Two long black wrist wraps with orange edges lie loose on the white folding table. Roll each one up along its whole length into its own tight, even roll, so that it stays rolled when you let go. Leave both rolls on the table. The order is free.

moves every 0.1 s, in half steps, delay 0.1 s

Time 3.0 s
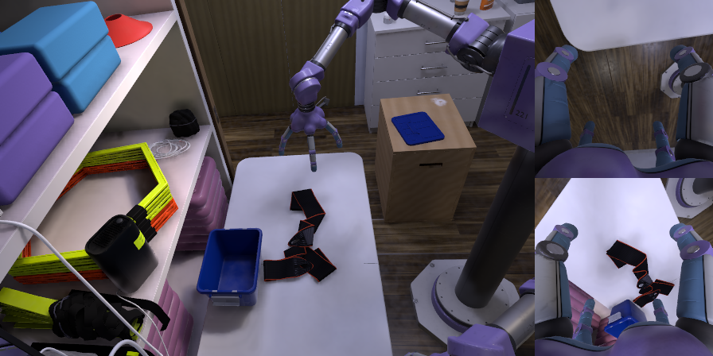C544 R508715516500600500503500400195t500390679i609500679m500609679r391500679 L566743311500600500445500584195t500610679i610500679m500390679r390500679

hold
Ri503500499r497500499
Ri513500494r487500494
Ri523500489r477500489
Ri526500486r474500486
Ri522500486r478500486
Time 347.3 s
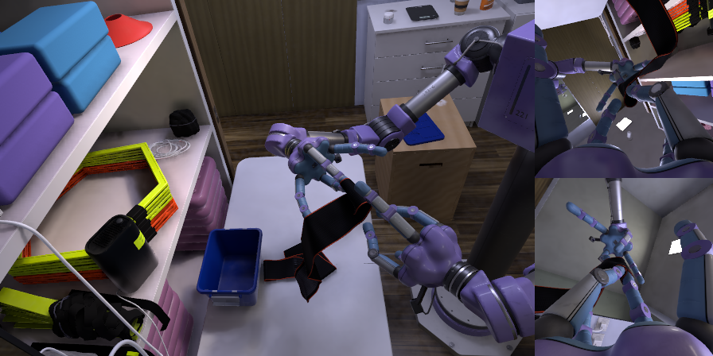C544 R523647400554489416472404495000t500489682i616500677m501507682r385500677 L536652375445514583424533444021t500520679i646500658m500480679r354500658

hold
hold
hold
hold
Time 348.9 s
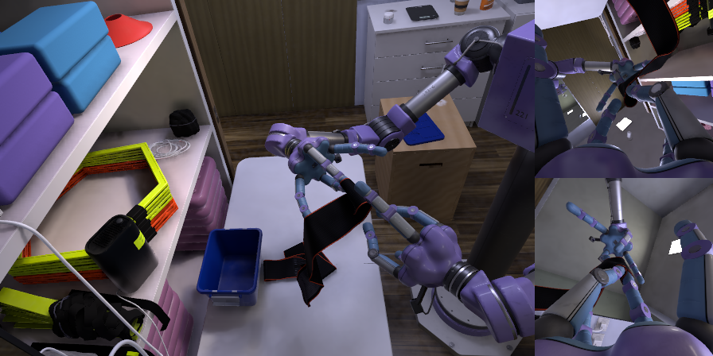C544 R523647400554489416472404495000t500489682i616500677m501507682r385500677 L536652375445514583424533444021t500520679i646500658m500480679r354500658

hold
hold
hold
hold
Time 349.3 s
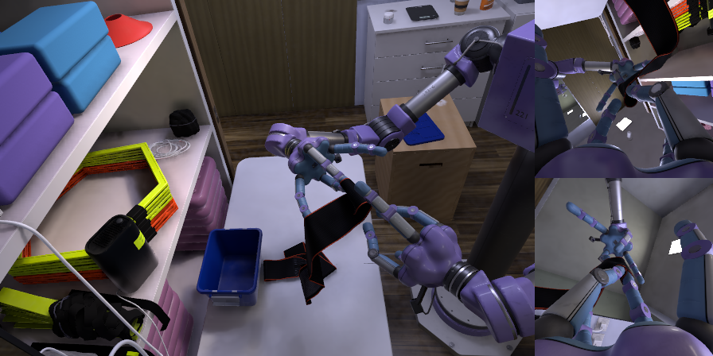C544 R523647400554489416472404495000t500489682i616500677m501507682r385500677 L536652375445514583424533444021t500520679i646500658m500480679r354500658

hold
hold
hold
hold
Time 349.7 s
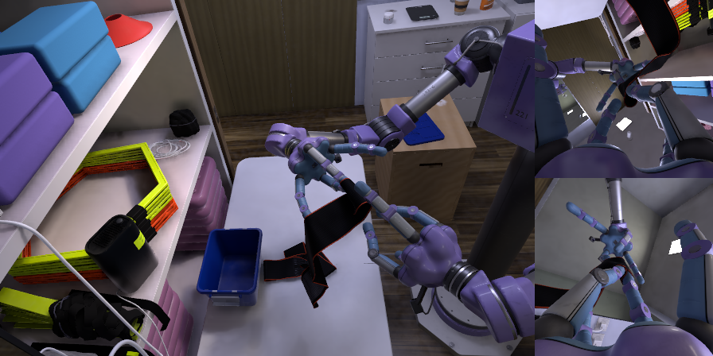C544 R523647400554489416472404495000t500489682i616500677m501507682r385500677 L536652375445514583424533444021t500520679i646500658m500480679r354500658

hold
hold
hold
hold
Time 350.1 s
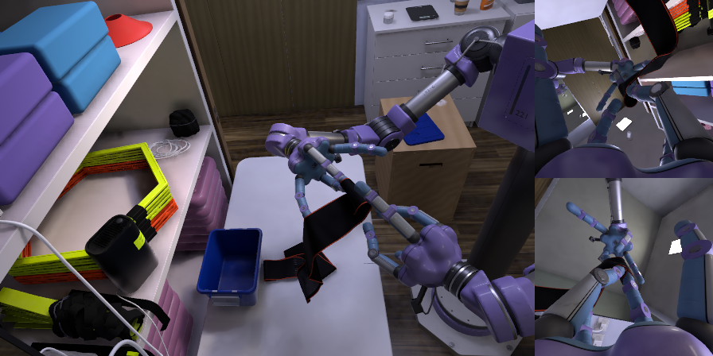C544 R523647400554489416472404495000t500489682i616500677m501507682r385500677 L536652375445514583424533444021t500520679i646500658m500480679r354500658

hold
hold
hold
hold
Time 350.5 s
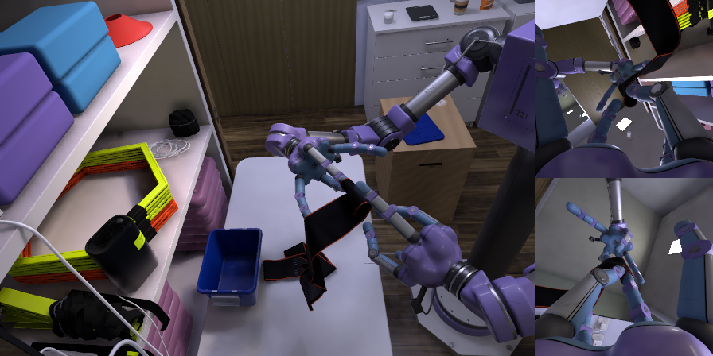C544 R523647400554489416472404495000t500489682i616500677m501507682r385500677 L536652375445514583424533444021t500520679i646500658m500480679r354500658

hold
hold
hold
hold
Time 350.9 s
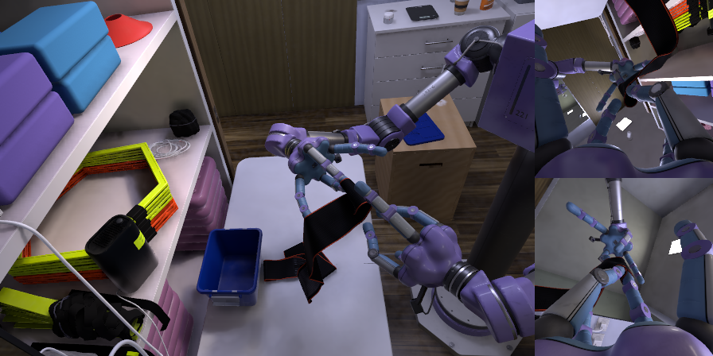C544 R523647400554489416472404495000t500489682i616500677m501507682r385500677 L536652375445514583424533444021t500520679i646500658m500480679r354500658

hold
hold
hold
hold
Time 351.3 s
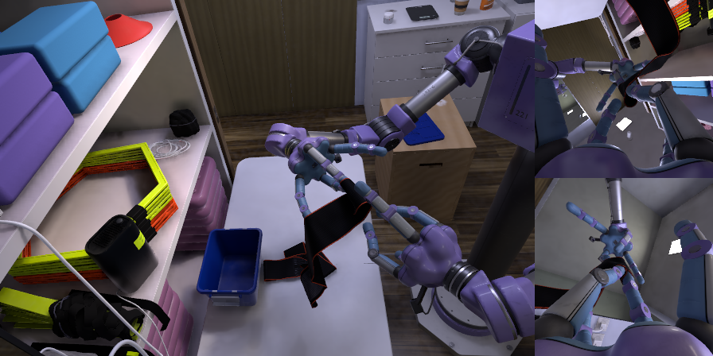C544 R523647400554489416472404495000t500489682i616500677m501507682r385500677 L536652375445514583424533444021t500520679i646500658m500480679r354500658

hold
hold
hold
hold
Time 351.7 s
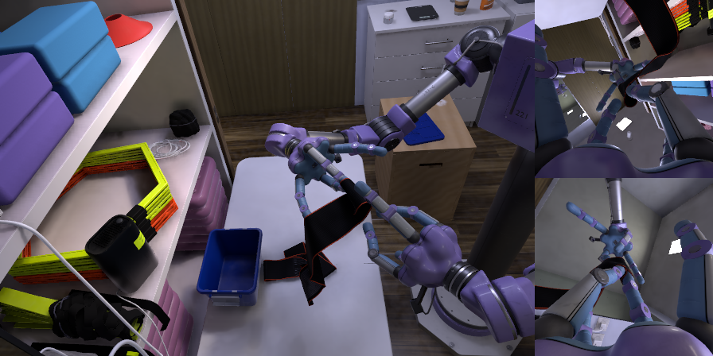C544 R523647400554489416472404495000t500489682i616500677m501507682r385500677 L536652375445514583424533444021t500520679i646500658m500480679r354500658

hold
hold
hold
hold
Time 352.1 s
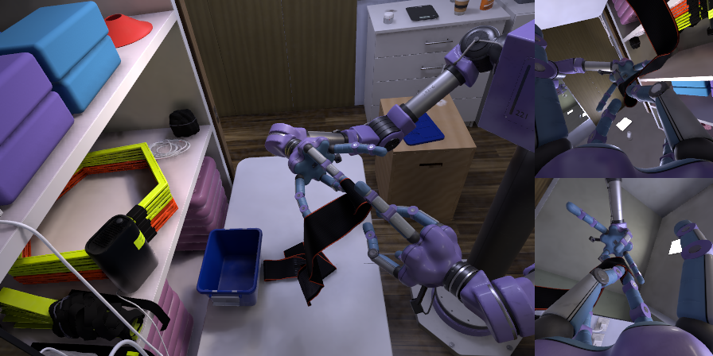C544 R523647400554489416472404495000t500489682i616500677m501507682r385500677 L536652375445514583424533444021t500520679i646500658m500480679r354500658

hold
hold
hold
hold
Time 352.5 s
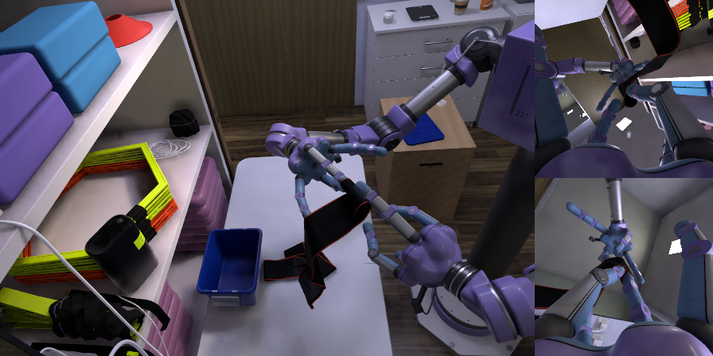C544 R523647400554489416472404495000t500489682i616500677m501507682r385500677 L536652375445514583424533444021t500520679i646500658m500480679r354500658

hold
hold
hold
hold
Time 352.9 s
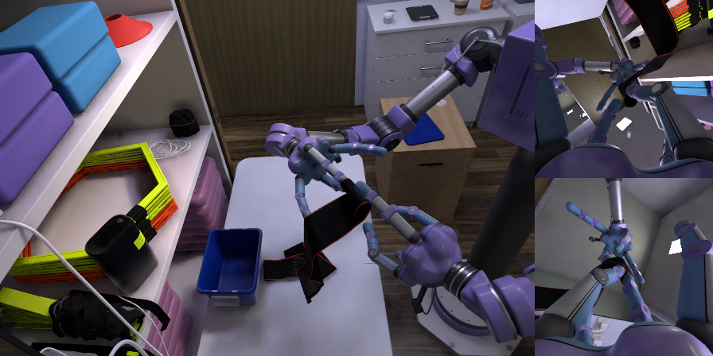C544 R523647400554489416472404495000t500489682i616500677m501507682r385500677 L536652375445514583424533444021t500520679i646500658m500480679r354500658

hold
hold
hold
hold
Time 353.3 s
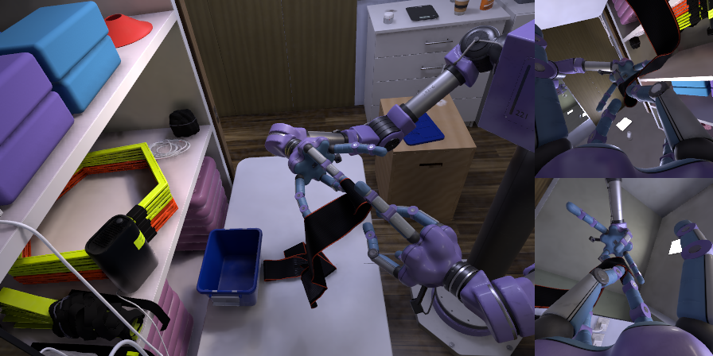C544 R523647400554489416472404495000t500489682i616500677m501507682r385500677 L536652375445514583424533444021t500520679i646500658m500480679r354500658

hold
hold
hold
hold
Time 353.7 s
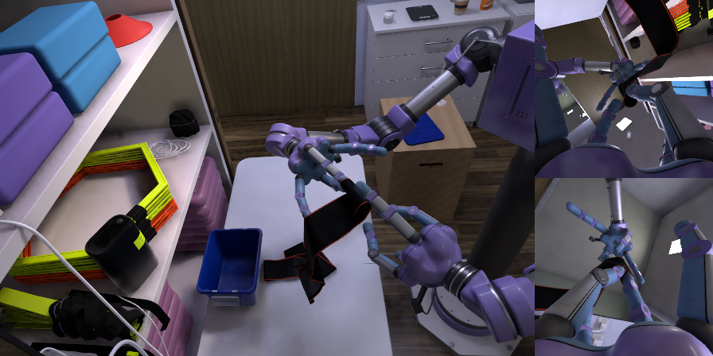C544 R523647400554489416472404495000t500489682i616500677m501507682r385500677 L536652375445514583424533444021t500520679i646500658m500480679r354500658

hold
hold
hold
hold
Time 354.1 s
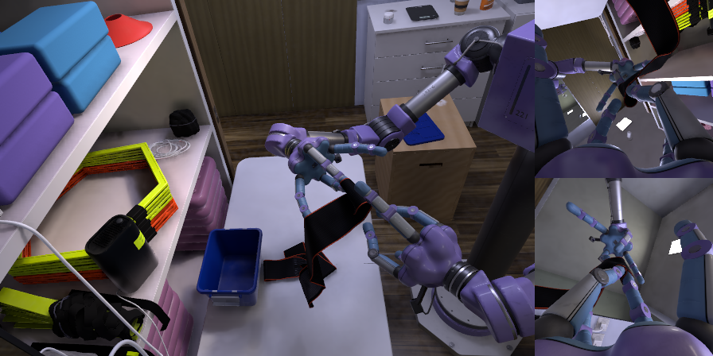C544 R523647400554489416472404495000t500489682i616500677m501507682r385500677 L536652375445514583424533444021t500520679i646500658m500480679r354500658

hold
hold
hold
hold
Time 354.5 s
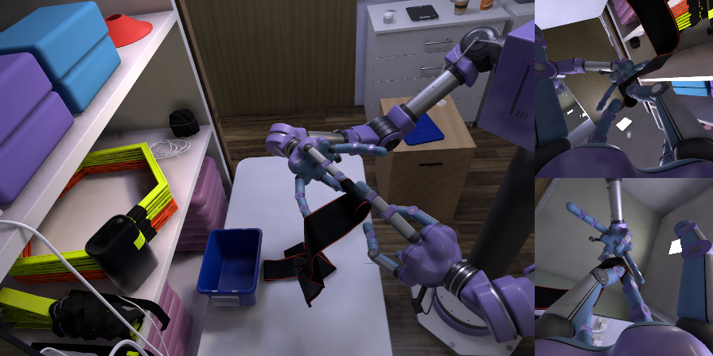C544 R523647400554489416472404495000t500489682i616500677m501507682r385500677 L536652375445514583424533444021t500520679i646500658m500480679r354500658

hold
hold
hold
hold
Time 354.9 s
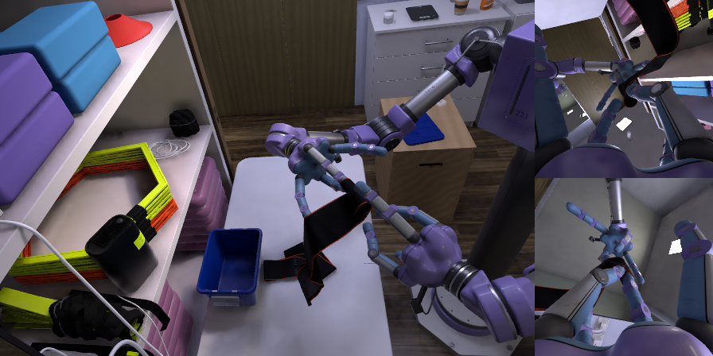C544 R523647400554489416472404495000t500489682i616500677m501507682r385500677 L536652375445514583424533444021t500520679i646500658m500480679r354500658

hold
hold
hold
hold
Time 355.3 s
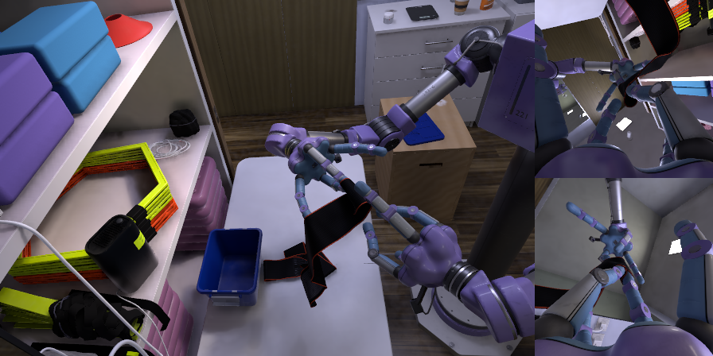C544 R523647400554489416472404495000t500489682i616500677m501507682r385500677 L536652375445514583424533444021t500520679i646500658m500480679r354500658

hold
hold
hold
hold
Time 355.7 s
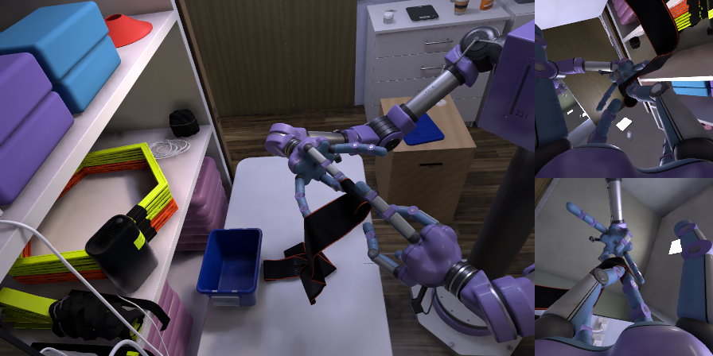C544 R523647400554489416472404495000t500489682i616500677m501507682r385500677 L536652375445514583424533444021t500520679i646500658m500480679r354500658

hold
hold
hold
hold
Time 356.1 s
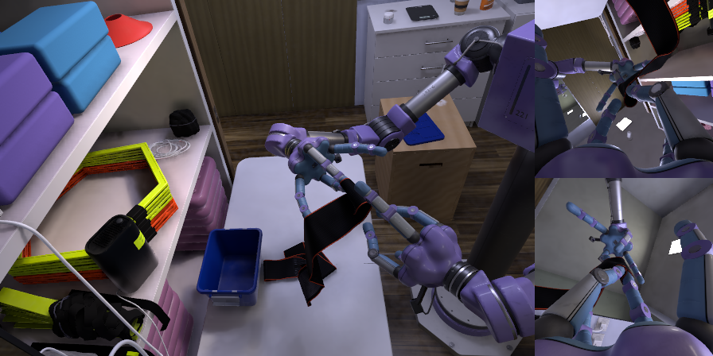C544 R523647400554489416472404495000t500489682i616500677m501507682r385500677 L536652375445514583424533444021t500520679i646500658m500480679r354500658

hold
hold
hold
hold
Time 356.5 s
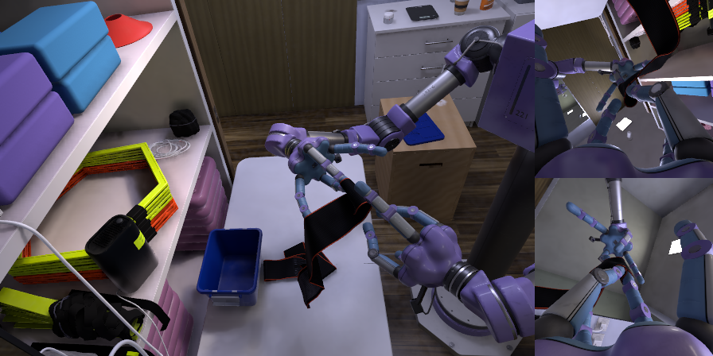C544 R523647400554489416472404495000t500489682i616500677m501507682r385500677 L536652375445514583424533444021t500520679i646500658m500480679r354500658

hold
hold
hold
hold
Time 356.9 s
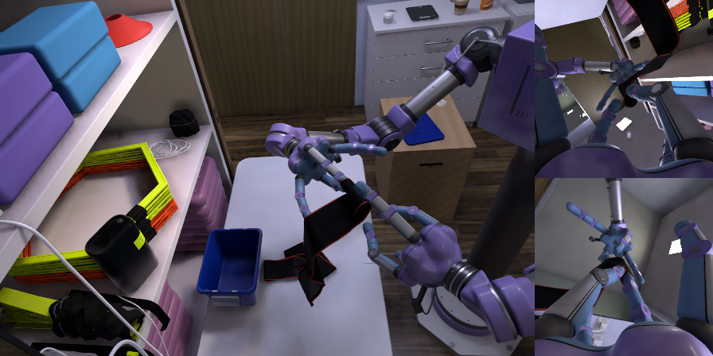C544 R523647400554489416472404495000t500489682i616500677m501507682r385500677 L536652375445514583424533444021t500520679i646500658m500480679r354500658

hold
hold
hold
hold
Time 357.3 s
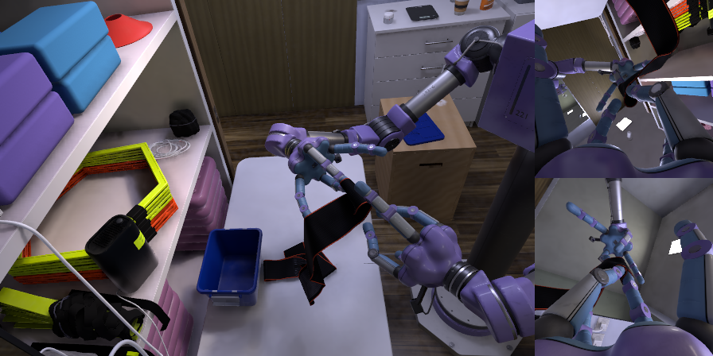C544 R523647400554489416472404495000t500489682i616500677m501507682r385500677 L536652375445514583424533444021t500520679i646500658m500480679r354500658

hold
hold
hold
hold
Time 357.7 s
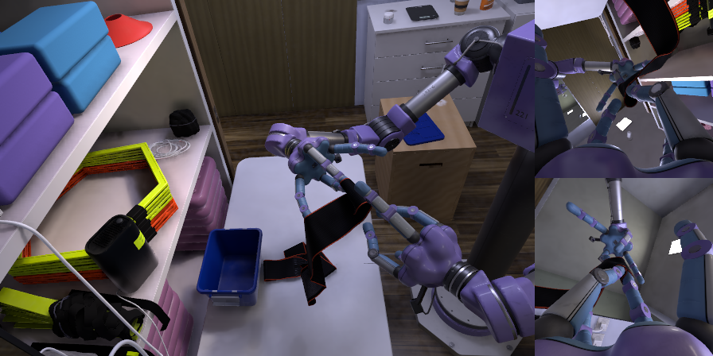C544 R523647400554489416472404495000t500489682i616500677m501507682r385500677 L536652375445514583424533444021t500520679i646500658m500480679r354500658

hold
hold
hold
hold
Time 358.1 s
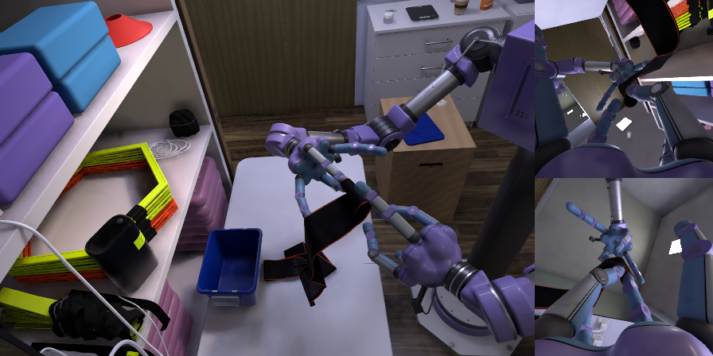C544 R523647400554489416472404495000t500489682i616500677m501507682r385500677 L536652375445514583424533444021t500520679i646500658m500480679r354500658

hold
hold
hold
hold
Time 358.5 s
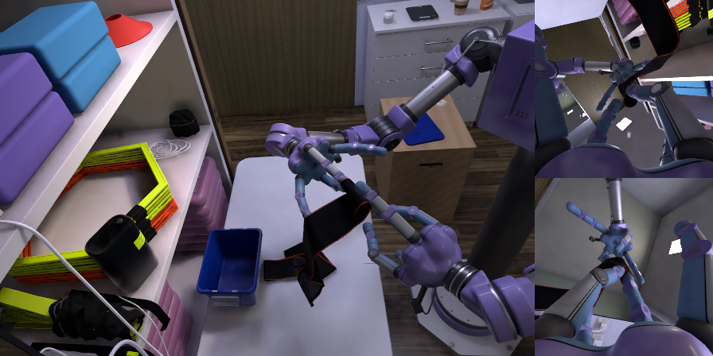C544 R523647400554489416472404495000t500489682i616500677m501507682r385500677 L536652375445514583424533444021t500520679i646500658m500480679r354500658

hold
hold
hold
hold
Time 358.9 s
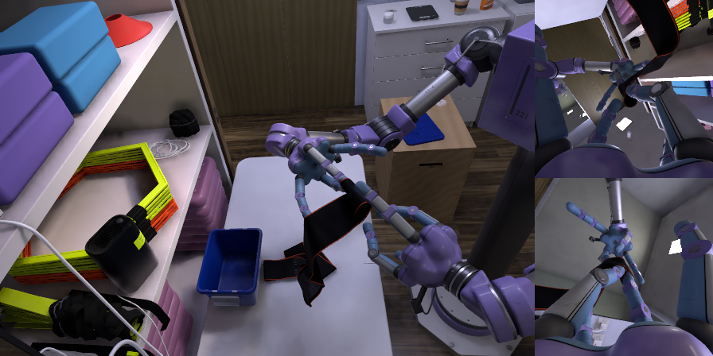C544 R523647400554489416472404495000t500489682i616500677m501507682r385500677 L536652375445514583424533444021t500520679i646500658m500480679r354500658

hold
hold
hold
hold
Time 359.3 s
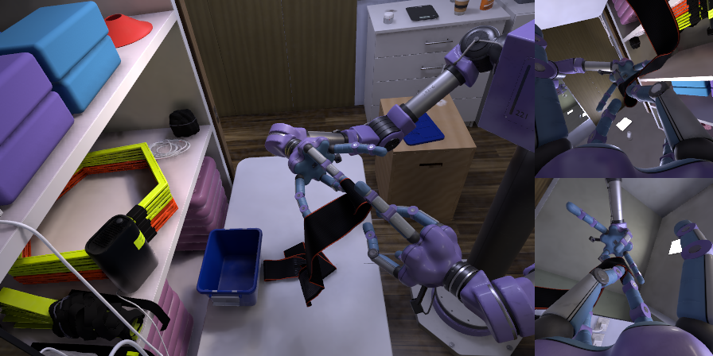C544 R523647400554489416472404495000t500489682i616500677m501507682r385500677 L536652375445514583424533444021t500520679i646500658m500480679r354500658

hold
hold
hold
hold
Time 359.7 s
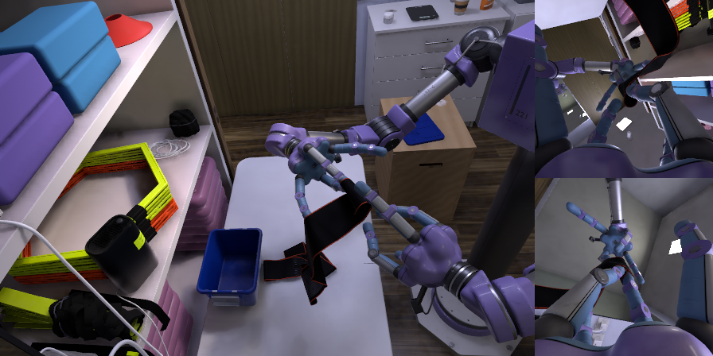C544 R523647400554489416472404495000t500489682i616500677m501507682r385500677 L536652375445514583424533444021t500520679i646500658m500480679r354500658

hold
hold
hold
hold
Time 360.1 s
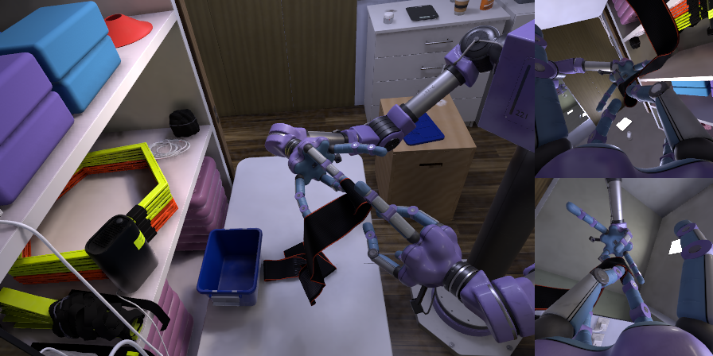C544 R523647400554489416472404495000t500489682i616500677m501507682r385500677 L536652375445514583424533444021t500520679i646500658m500480679r354500658

hold
hold
hold
hold
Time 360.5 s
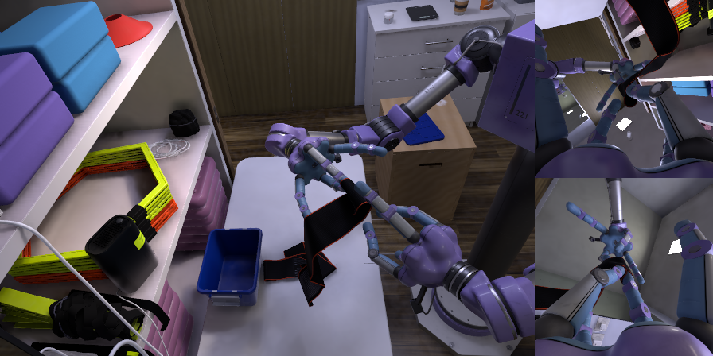C544 R523647400554489416472404495000t500489682i616500677m501507682r385500677 L536652375445514583424533444021t500520679i646500658m500480679r354500658

hold
hold
hold
hold
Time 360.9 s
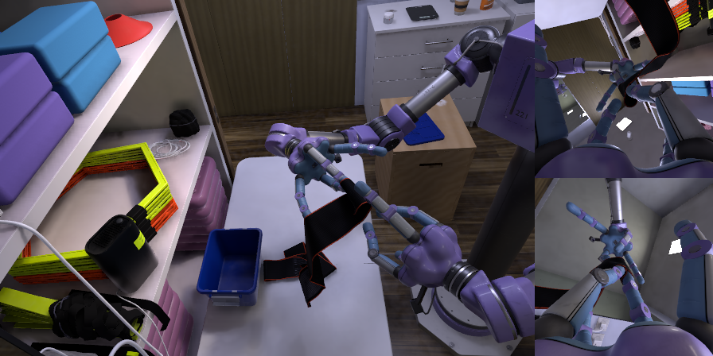C544 R523647400554489416472404495000t500489682i616500677m501507682r385500677 L536652375445514583424533444021t500520679i646500658m500480679r354500658

hold
hold
hold
hold
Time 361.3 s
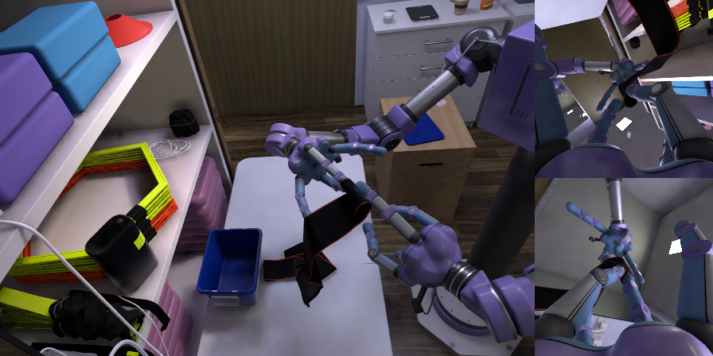C544 R523647400554489416472404495000t500489682i616500677m501507682r385500677 L536652375445514583424533444021t500520679i646500658m500480679r354500658

hold
hold
hold
hold
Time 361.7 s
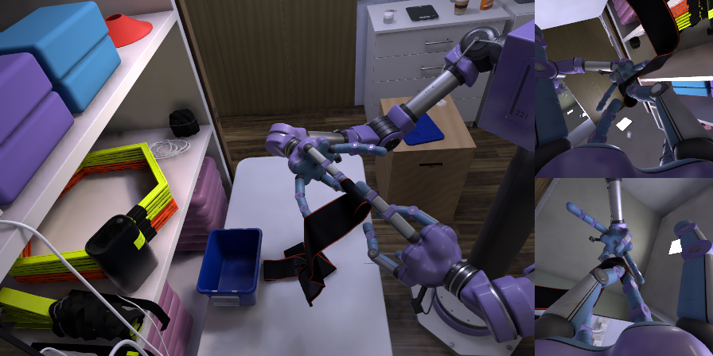C544 R523647400554489416472404495000t500489682i616500677m501507682r385500677 L536652375445514583424533444021t500520679i646500658m500480679r354500658

hold
hold
hold
hold
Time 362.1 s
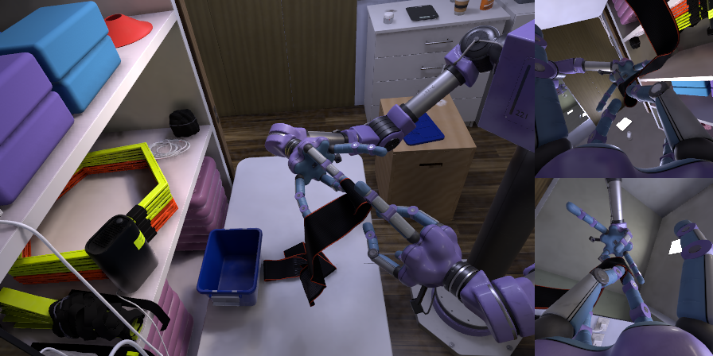C544 R523647400554489416472404495000t500489682i616500677m501507682r385500677 L536652375445514583424533444021t500520679i646500658m500480679r354500658

hold
hold
hold
hold
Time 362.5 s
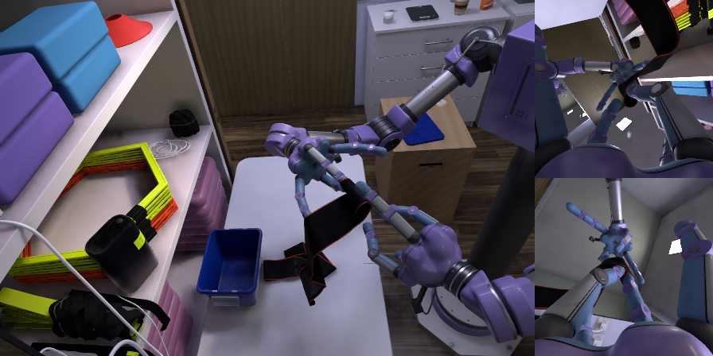C544 R523647400554489416472404495000t500489682i616500677m501507682r385500677 L536652375445514583424533444021t500520679i646500658m500480679r354500658

hold
hold
hold
hold
